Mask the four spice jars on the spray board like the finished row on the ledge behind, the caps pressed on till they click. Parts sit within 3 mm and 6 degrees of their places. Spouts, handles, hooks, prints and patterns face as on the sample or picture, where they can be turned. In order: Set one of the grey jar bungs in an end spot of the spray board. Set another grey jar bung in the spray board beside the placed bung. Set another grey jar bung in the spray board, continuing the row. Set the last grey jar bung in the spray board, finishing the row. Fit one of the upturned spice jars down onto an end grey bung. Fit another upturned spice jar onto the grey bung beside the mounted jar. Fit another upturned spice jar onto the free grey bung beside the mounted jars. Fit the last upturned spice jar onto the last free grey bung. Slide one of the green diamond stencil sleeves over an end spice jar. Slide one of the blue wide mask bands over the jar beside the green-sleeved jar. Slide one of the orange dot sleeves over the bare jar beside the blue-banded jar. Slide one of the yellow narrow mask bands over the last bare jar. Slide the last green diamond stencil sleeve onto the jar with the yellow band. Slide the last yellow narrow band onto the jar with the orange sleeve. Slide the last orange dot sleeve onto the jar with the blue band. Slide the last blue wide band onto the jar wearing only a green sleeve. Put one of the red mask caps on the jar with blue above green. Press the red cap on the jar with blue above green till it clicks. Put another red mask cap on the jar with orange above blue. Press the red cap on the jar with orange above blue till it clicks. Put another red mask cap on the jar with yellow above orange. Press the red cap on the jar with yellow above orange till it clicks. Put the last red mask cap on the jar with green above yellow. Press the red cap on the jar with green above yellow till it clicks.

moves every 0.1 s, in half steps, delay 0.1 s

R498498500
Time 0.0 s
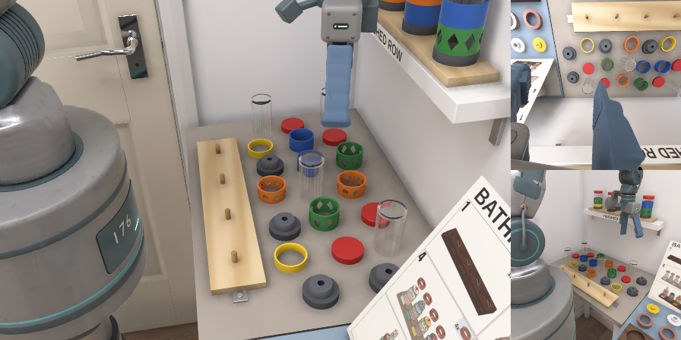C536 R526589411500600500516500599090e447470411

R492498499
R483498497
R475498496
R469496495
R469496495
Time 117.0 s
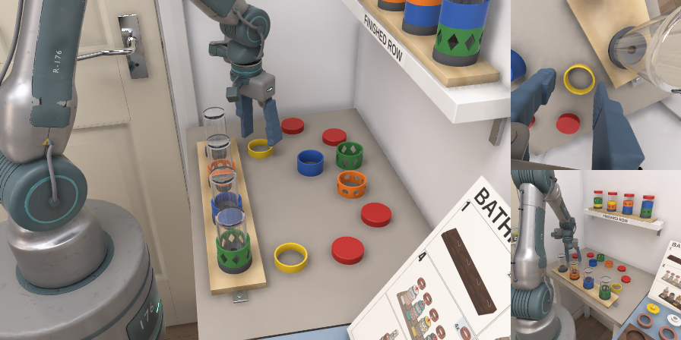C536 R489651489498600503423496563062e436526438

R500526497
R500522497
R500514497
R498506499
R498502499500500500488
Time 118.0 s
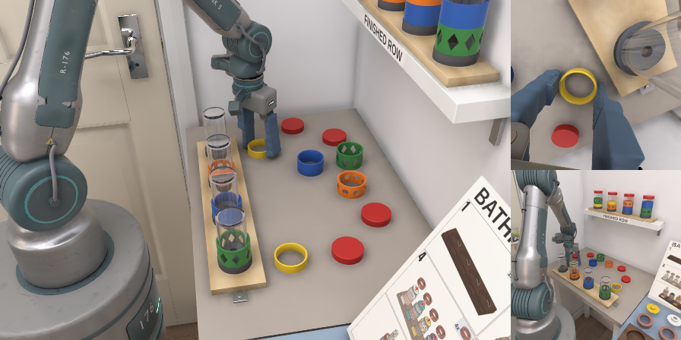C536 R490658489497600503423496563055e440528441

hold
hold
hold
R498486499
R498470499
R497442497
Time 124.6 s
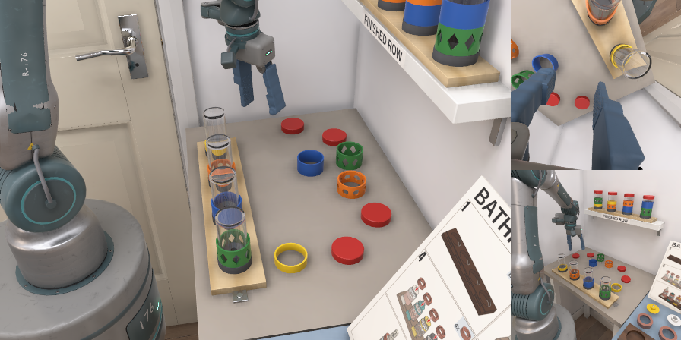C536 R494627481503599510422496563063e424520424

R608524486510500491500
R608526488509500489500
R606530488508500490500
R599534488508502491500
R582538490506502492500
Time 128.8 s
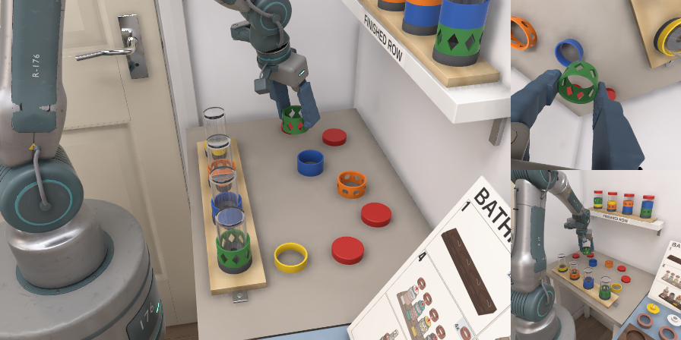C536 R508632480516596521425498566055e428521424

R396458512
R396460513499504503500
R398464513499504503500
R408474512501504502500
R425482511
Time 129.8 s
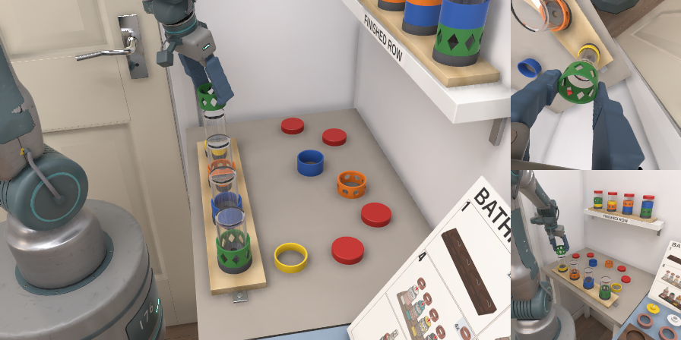C536 R469621486517596521430497571055e403517408

hold
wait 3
R499506498
R499514498
R500518500
R498518501
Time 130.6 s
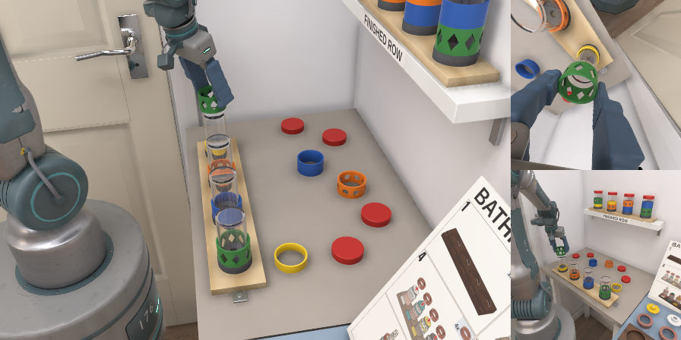C536 R469623486517596521430497571055e404517408

R497516499
R497518499
R498528496
R499542498
R497552499
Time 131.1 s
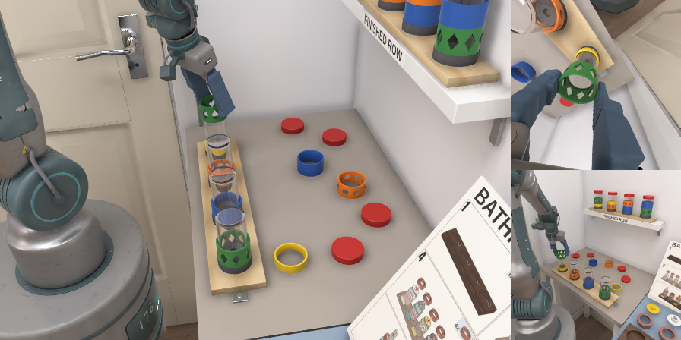C536 R469629486517596521430497571055e406517411

R497554499
R497546499
R496538497
R496522497
R499508498
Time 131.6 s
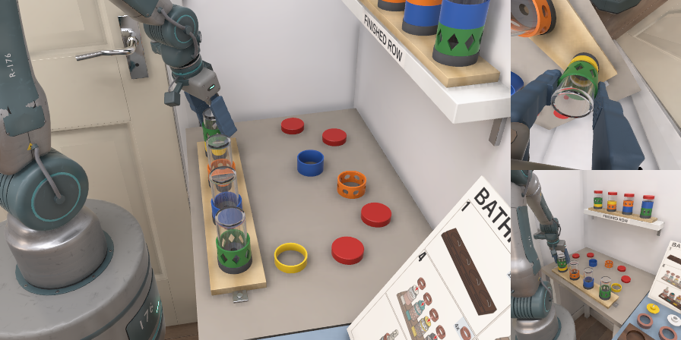C536 R469643486517596520430497571055e412518418

R499500498
hold
R497498499
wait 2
R497498499500500500510
R497498499500500500508
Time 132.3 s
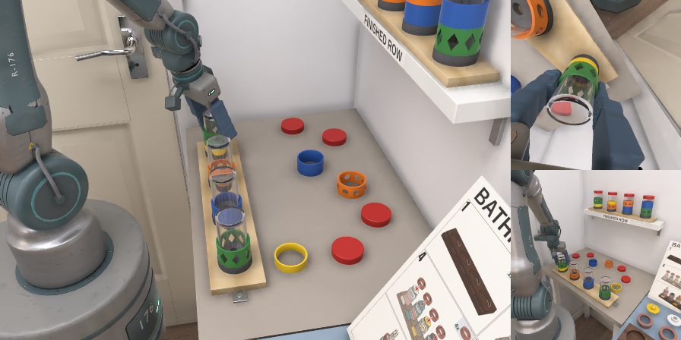C536 R469644486517596521430497571055e413518419

hold
hold
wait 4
R496496500
R496492500
R496480500
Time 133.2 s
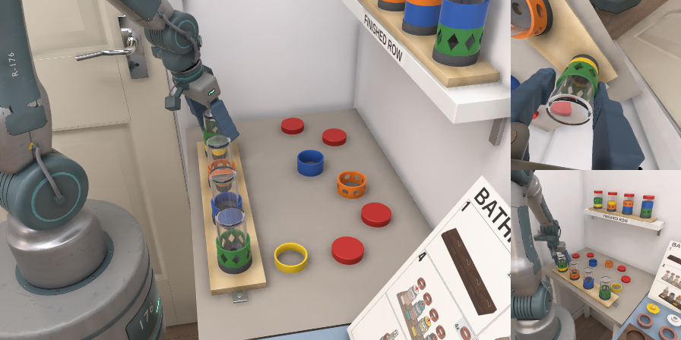C536 R469644486517596520430497571063e413518419

R497466499
R497440499
R501416497
R508406489
R520410477499498503500
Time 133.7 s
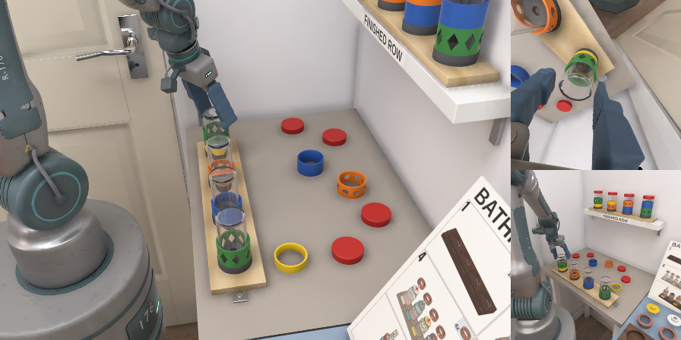C536 R468632486517596521430497571063e407517412

R538434455496498504500
R555464433493498505500
R564496417494496506500
R566518411493496505500
R560530408494496506500
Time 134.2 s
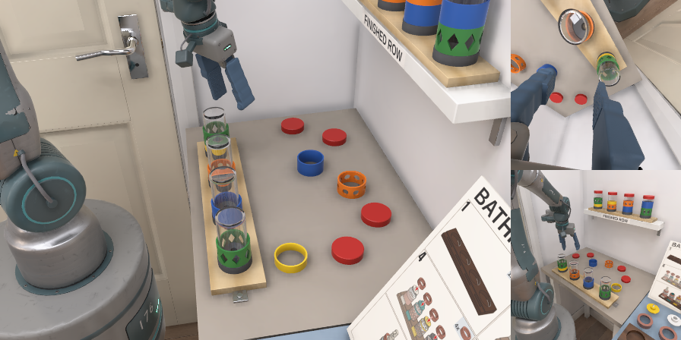C536 R480618473512598518428496569063e403517408

R556536406492496503500
R550540403492498503500
R545540400492498505500
R537542399491496506500
R533544396490496504500
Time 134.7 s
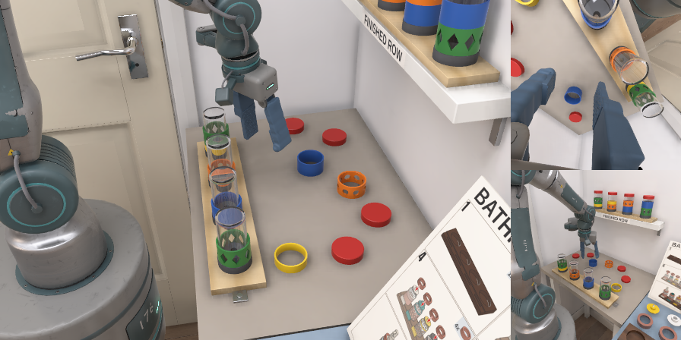C536 R494628448506599514426495567063e412518413

R526544396489496505500
R518546395490496506500
R514548396491496505500
R509550398491496505500
R502546411491498504500
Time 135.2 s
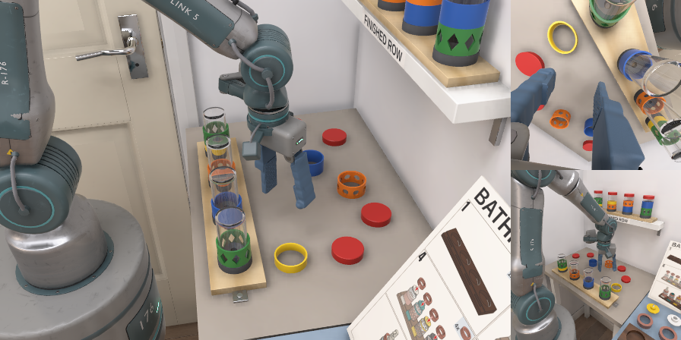C536 R501639421500600508424495564063e425519411

R496542431492498502500
R495532455494498501500
R497524473
R497514488
R498506496
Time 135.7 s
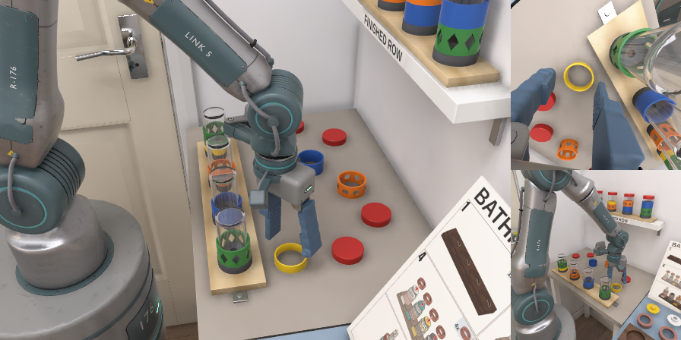C536 R502649405497600504423496563063e433521408

hold
hold
hold
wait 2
R499500502
hold
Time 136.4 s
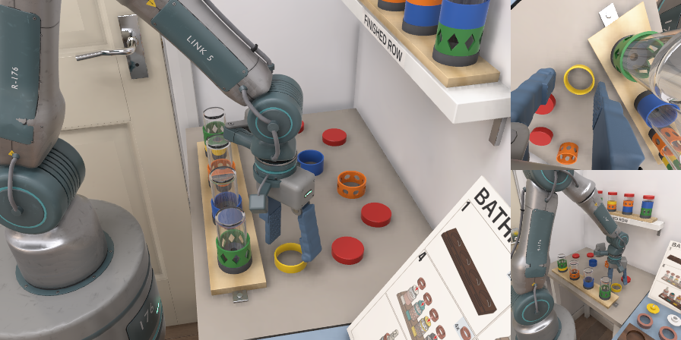C536 R502650405498600503423496563063e434521408

hold
hold
R497506500
R497516500
R500524500
R501526498
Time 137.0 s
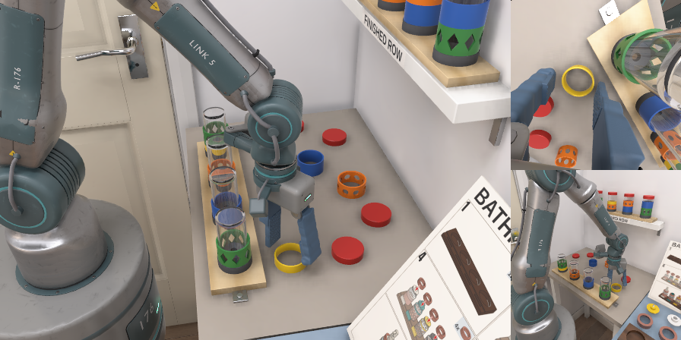C536 R502653405498600503423496563063e435522408

R498522499
R498516499
R498508499
R500502500500500500488
R500498500
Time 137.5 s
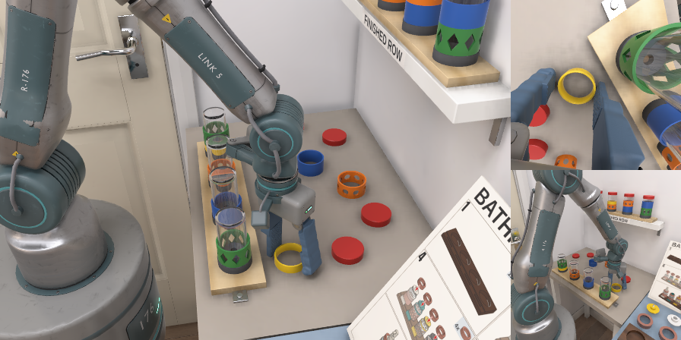C536 R502658404497600503423496563063e440523408

hold
hold
R498498499
R498498499500500500494
hold
hold
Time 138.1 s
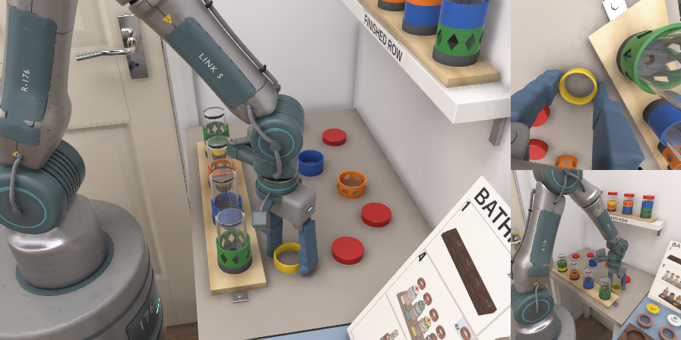C536 R502658404497600503423496563055e440523408

hold
R500486500
R500472503
R500452517
R499438537
R497432563
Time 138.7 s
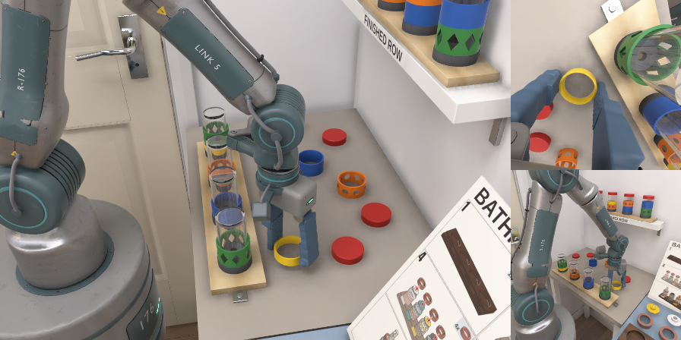C536 R502653406497600503423496563055e436522408

R492438581
R482444589
R471448588
R459450586
R450454583
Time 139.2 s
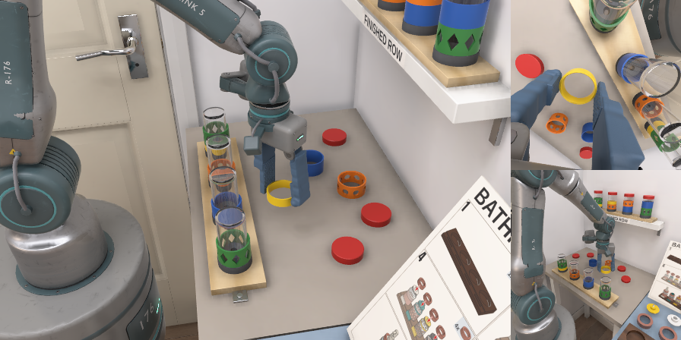C536 R499637426498600502423497563055e423519413

R441458581502500501500
R434460575
R427464569
R424470563
R432480551
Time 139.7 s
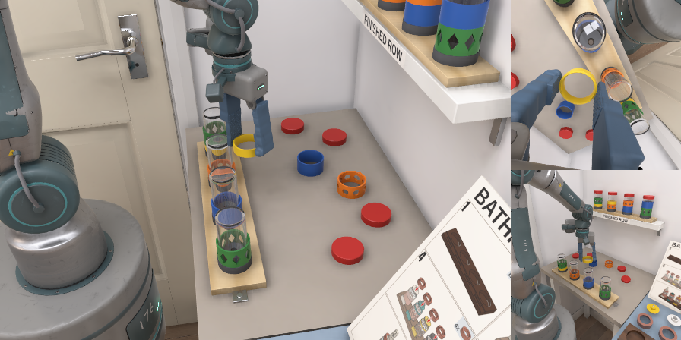C536 R486627445498600502423497563055e408517412

R445490539
R462498527
R475504516
R488506505
R494504501
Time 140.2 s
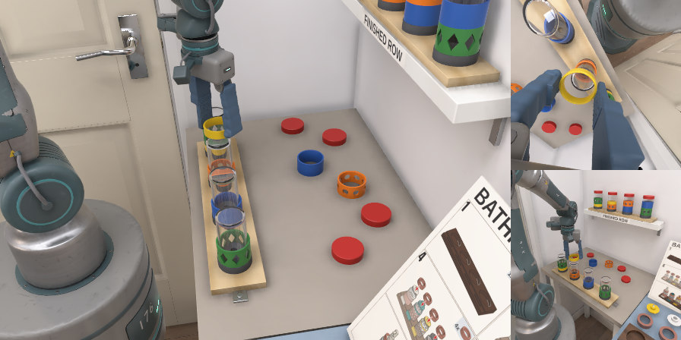C536 R471624457497600502423496563055e402517408

hold
hold
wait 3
R497506500
R497516500
R497520500
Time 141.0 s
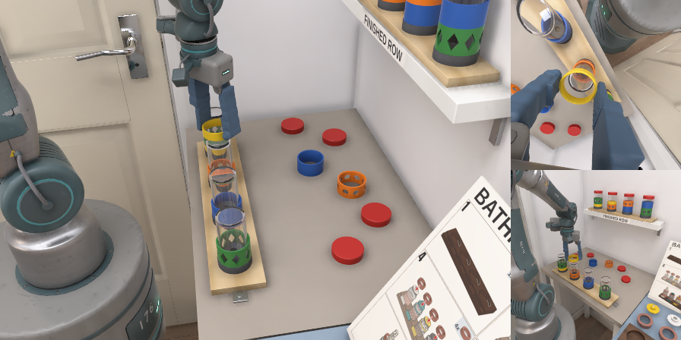C536 R471625457497600503423496563055e403517409

R498518499
R497520498
R497524498
R498538499
R498550499
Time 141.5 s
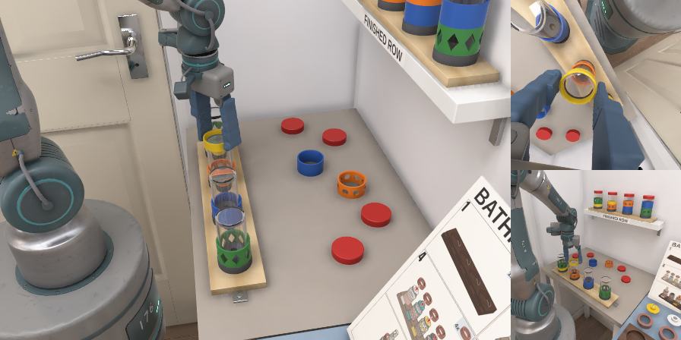C536 R471631457497600503423496563055e406517411

R498552499
R498544499
R497528500
R497512500
hold
